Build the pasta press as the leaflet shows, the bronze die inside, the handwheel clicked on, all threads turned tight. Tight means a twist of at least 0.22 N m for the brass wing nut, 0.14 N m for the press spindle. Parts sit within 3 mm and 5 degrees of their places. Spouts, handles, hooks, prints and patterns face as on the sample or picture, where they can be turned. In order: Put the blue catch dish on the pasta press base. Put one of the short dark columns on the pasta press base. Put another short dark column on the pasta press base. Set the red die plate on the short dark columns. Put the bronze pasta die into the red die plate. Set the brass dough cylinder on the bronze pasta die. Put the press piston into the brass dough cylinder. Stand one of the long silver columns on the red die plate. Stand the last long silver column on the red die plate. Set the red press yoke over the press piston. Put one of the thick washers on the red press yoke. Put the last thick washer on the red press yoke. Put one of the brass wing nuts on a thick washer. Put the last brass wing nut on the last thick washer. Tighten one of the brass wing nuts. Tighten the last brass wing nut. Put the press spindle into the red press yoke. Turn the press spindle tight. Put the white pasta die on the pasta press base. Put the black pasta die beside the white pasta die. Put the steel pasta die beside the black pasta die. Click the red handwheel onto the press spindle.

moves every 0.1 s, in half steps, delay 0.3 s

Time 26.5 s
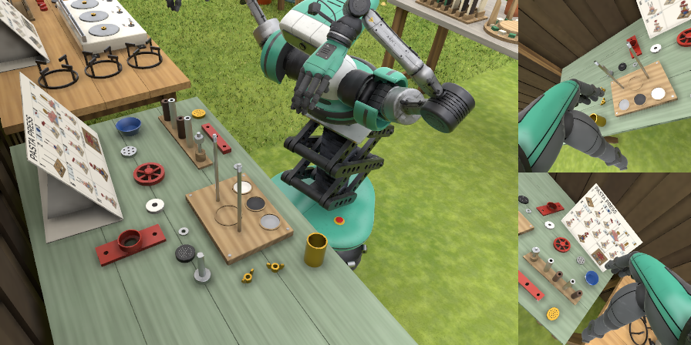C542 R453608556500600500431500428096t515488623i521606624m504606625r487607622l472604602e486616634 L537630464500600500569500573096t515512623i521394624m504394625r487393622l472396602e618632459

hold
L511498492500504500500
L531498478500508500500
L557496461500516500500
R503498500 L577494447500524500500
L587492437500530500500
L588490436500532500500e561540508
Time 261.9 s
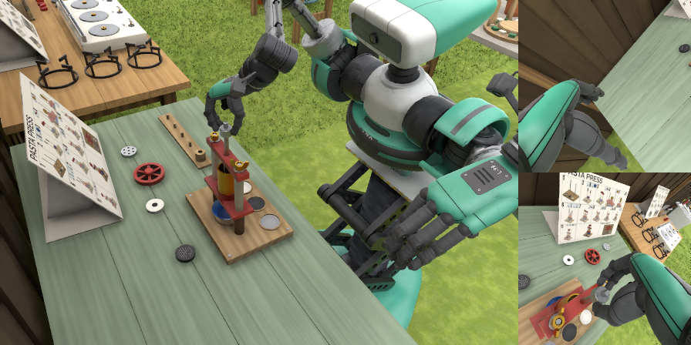C542 R486631433500600500408500540026t514525624i524567625m506566625r490543556l478541551e513579508 L562603335501600500597500525096t515512623i521394624m504394625r487393622l472396602e624627349

R500498500500382500500r500500503l500500502
R500500500501382499500r500500502
R500502500500384497500r500500502l501500502
R499502501500384497500r500500502e477558522
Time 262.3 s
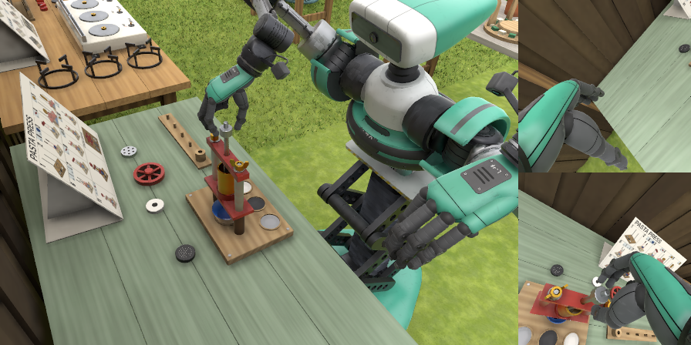C542 R486631432500600500408500460036t514521624i524571625m506572625r490540562l478540555e503590528 L562603335501600500597500525096t515512623i521394624m504394625r487393622l472396602e624627349

R499502501500382497500r500500502l501500502
R500500500500382497500t501503500i500498500m501498500l500500502
R501500499500382497500t501505500i500496500m501496500r500500501e474536447
R501500499500382497500
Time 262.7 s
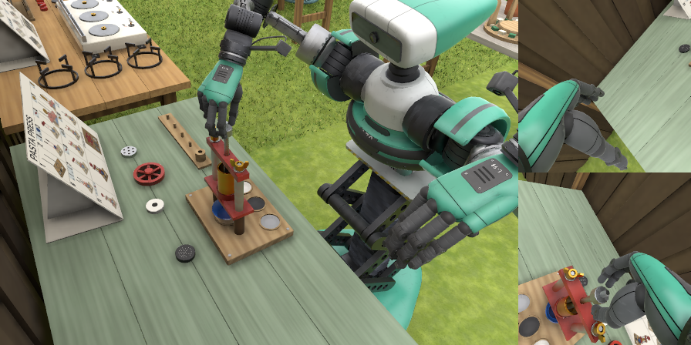C542 R486631433500600501466501406035t514521624i524571625m506572625r490540564l478539558e497603537 L562603335500600500597500525096t515512623i521394624m504394625r487393622l472396602e624627349

R501500499500382497500t500504500i500496500m500496500
R501500499500380497500t500504500i500496500m500496500e490510392
R501500499501380499500t500499500i500496500m500496500
R503500500501388499500i500496500m500496500
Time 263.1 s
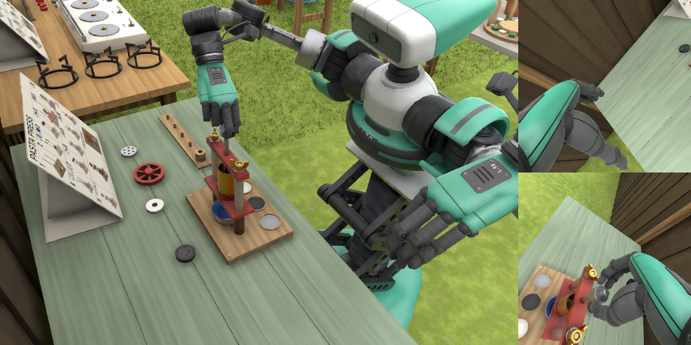C542 R486631433499600500545501411028t515525624i524568625m507569625r490540566l478539559e492611528 L562603335501600500597500525096t515512623i521394624m504394625r487393622l472396602e624627349

R503502500503428500500t499501500i499500500m500501500
R501500501503470500500t501515496i499495498m499496498r500500499l501500499
Rt502527491i498490496m499491496r500500497l501500497
R501498501503506500500i499488496m499490496
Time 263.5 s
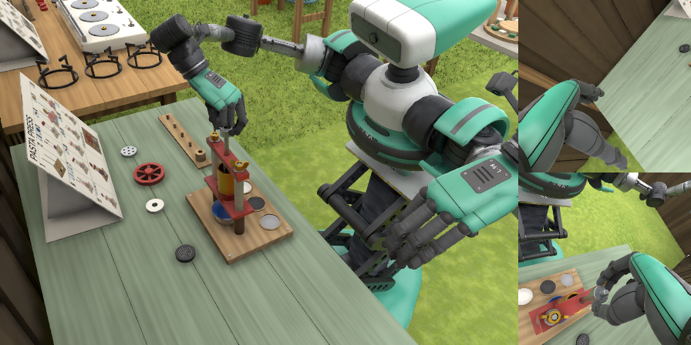C542 R486631433500600499596500471024t515525625i524565625m507565625r490540566l478539560e491612506 L562603335501600500597500525096t515512623i521394624m504394625r487393622l472396602e624627349

R503498500501546501500t503527490i498486496m500489496r500500497e493496544
R503498500501588501500t504530489i498485495m500488495r500500497l501500498
R501500501499612501500t504532488i497484495m500488495l501501498e492494617
R501500501497618500500t505533486i497484494m499487494r500500497l500500498
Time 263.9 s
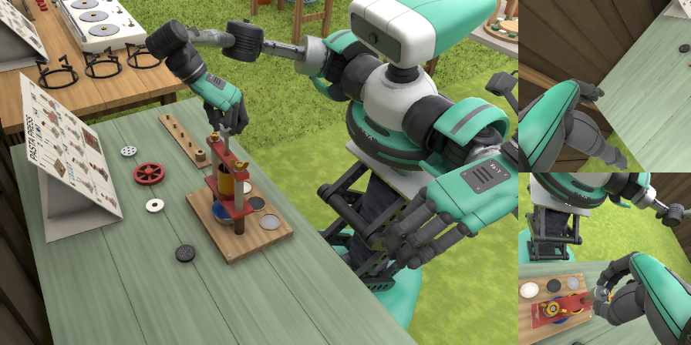C542 R486631433500600500598500483020t515529624i524564625m506563624r490540564l479539557e492613502 L561603335501600500597499525096t515512623i521394624m504394625r487393622l472396602e624627349

R501500499497618500500l500500498e513484605
R501500499500618500500i498484494r500501497l500500498
R501500499500618500500
R501500499499618501500r500501498l500501498e529458550
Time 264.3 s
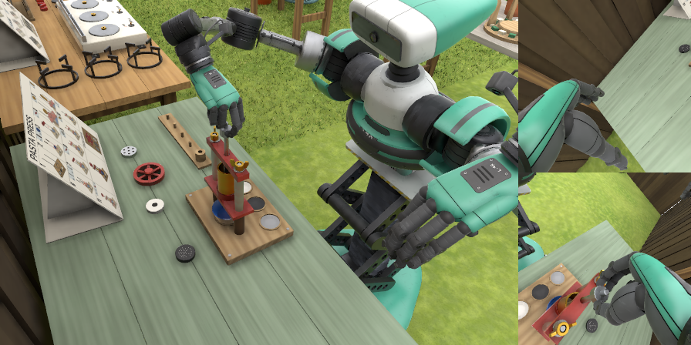C542 R486631433500600501565501424019t514529624i523563625m506563624r490540561l479540555e491612522 L562603335501600500597500525096t515512623i521394624m504394625r487393622l472396602e625626349

R501500499499618501500
R501500499499618501500r500501498
R500500497500618500500e526436472
R500500497501620501500t507533486l500501499
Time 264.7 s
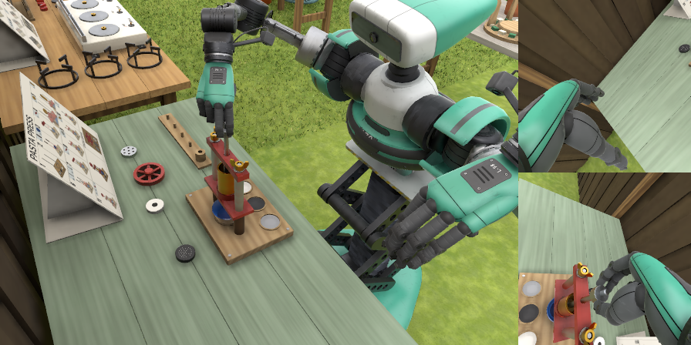C542 R486632433501600501489501401019t513529624i524563625m505563624r490541558l479540553e496606536 L562603335501600500597500525096t515512623i521394624m504394625r487393622l472396602e624626349

R500500497501620501500
R500500497503620503500e530436408
R499500499501620501500
R499500499501620501500e536456391
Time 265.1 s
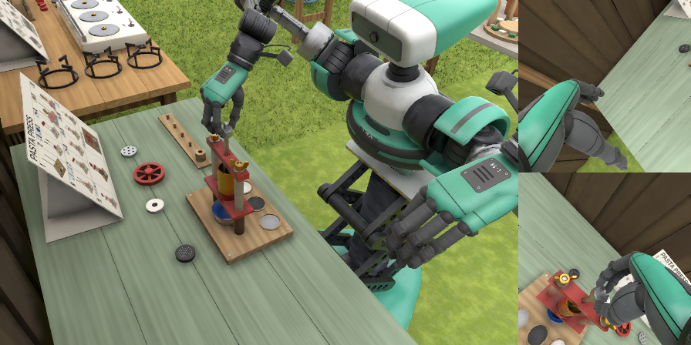C542 R486632433502600499420501439019t513529624i524563625m505563624r490542556l478541551e501594533 L562603335501600500597500525096t515512623i521394624m504394625r487393622l472396602e624626349

R500500500503620500500
R500500500503620500500
R500500500503618500500e526502398
R500500500503610500500t508533486r499501500e542492408
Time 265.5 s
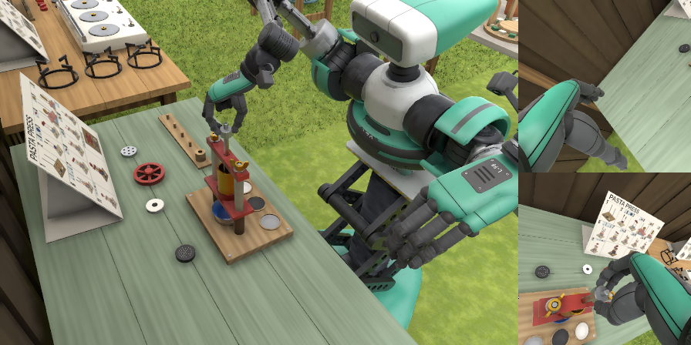C542 R486632433501600498402501517019t513529624i524563625m505563624r490542556l478542551e507584515 L562603335501600500597500525096t515512623i521394624m504394625r487393622l472396602e625626349

R500498500503574500500
Re520494472
hold
hold
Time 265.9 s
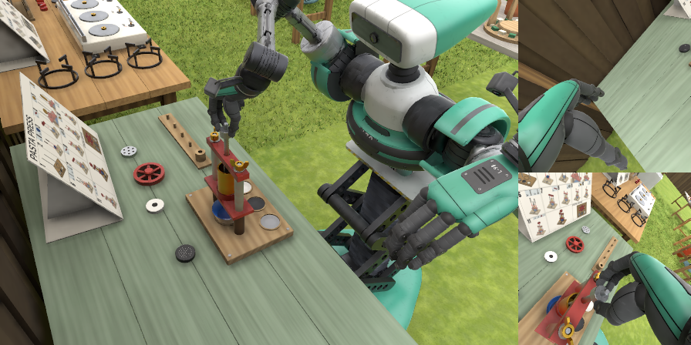C542 R486632433500600499444501583019t513529624i524563625m505563624r490542556l478542551e513582495 L562603335501600500597500525096t515512623i521394624m504394625r487393622l472396602e624627349

hold
R499498501500498500500t504517495i498491497m500493497
R499498501500488500500t500499500i500499500m500499500
R499498501501454499500i500501500m500501500
R499498499501416499500t500499500i500502500m500502500e492484558
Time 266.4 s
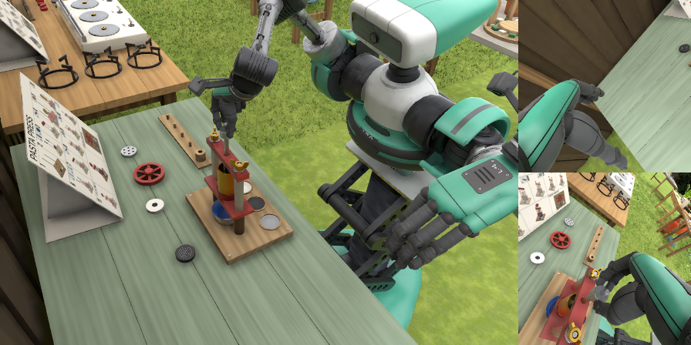C542 R486632433500600500456500590019t514529624i524564625m505563624r489543556l478542551e515581492 L562603335501600500597500525096t515512623i521394624m504394625r487393622l472396602e624627349

R500498500500392500500t500499500i500502500m500503500
R501498501500384500500t500498500i500503500m500502500
R501500501500382500500t500494499i500506500m500507500r500499502l500499503
R500500500500382500500t500495500m501506501r500498506e450546603
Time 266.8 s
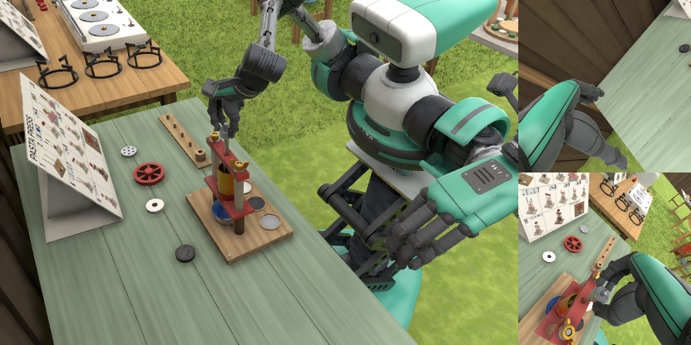C542 R485632433500600500432501573024t514526624i524565625m505565624r489543556l478542551e514580498 L562603335501600500597500525096t515512623i521394624m504394625r487393622l472396602e624627349

R500500500500382500500t501497500m501504500r500499505l501498506e441572600
R500500500500384500500m501501500l501499503
R499500501500384500500r500500502l500500503
R500500500500384497500t500501500r500500502l500500502
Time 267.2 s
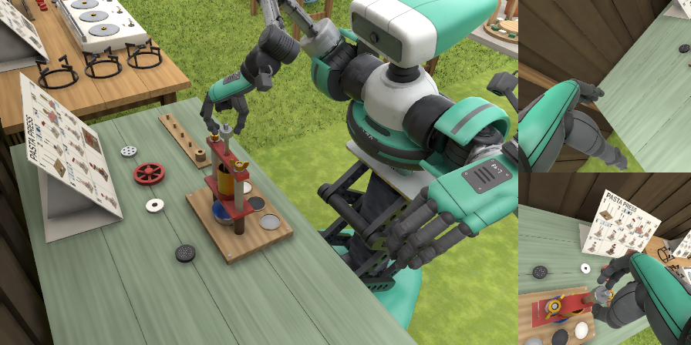C542 R486632432500600500400500500034t514522624i524570625m505571625r490541558l478541553e507583518 L562603335500600500597500525096t515512623i521394624m504394625r487393622l472396602e624626349

R500500500500382497500e478562546
R500500500500382497500r500500502
R499500501499382499500r500500502l501500501
R499502501500384497500t500502500i499498500m500498500r500499502l501499502
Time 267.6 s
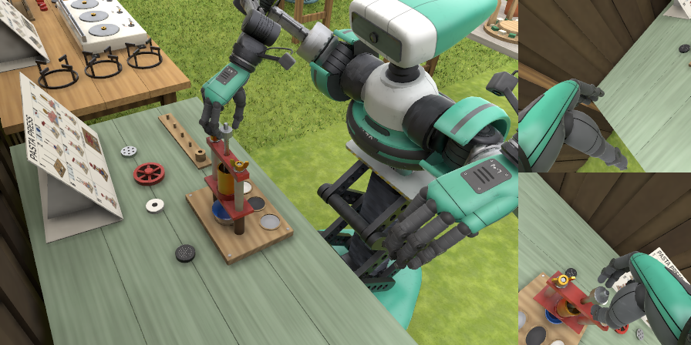C542 R486632432500600500432500427036t515521624i524572625m506572625r490541563l478540557e499598534 L562603335500600500597500525096t515512623i521394624m504394625r487393622l472396602e624626349

R500502500500382497500t500505500i499496500m500496500e475532446
R501500499500382497500
R501500499501382499500t500504500i500496500m500496500
R501500499501380499500t500503500i500496500m500496500e488514388
